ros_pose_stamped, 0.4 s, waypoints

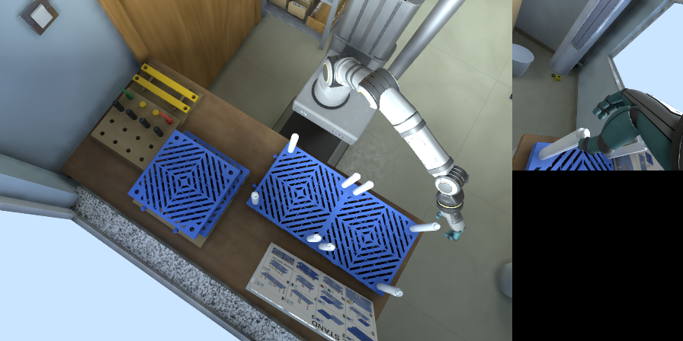R 326 539 225, 5 9 -99, 51 85 11, 44, tips 12 11 105, 18 67 105, 4 68 105. Base. Camera 700 88 1264, -18 -13 -98, -56 83 -1
pose: {position: {x: 0.3262, y: 0.5386, z: 0.2254}, orientation: {x: 0.265, y: 0.963, z: 0.053, w: 0.014}}
gripper: {position: 0.0438}
thumb: {thumb_x: 0.0124, thumb_y: 0.0110, thumb_z: 0.1048}
index: {index_x: 0.0176, index_y: 0.0669, index_z: 0.1055}
middle: {middle_x: 0.0036, middle_y: 0.0679, middle_z: 0.1054}
base: {forward: 0.0000, left: 0.0000, turn_left: 0.000}

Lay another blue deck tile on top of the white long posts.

pose: {position: {x: 0.3263, y: 0.5389, z: 0.2406}, orientation: {x: 0.260, y: 0.964, z: 0.052, w: 0.014}}
gripper: {position: 0.0450}
thumb: {thumb_x: 0.0125, thumb_y: 0.0102, thumb_z: 0.1047}
index: {index_x: 0.0175, index_y: 0.0675, index_z: 0.1055}
middle: {middle_x: 0.0036, middle_y: 0.0683, middle_z: 0.1054}
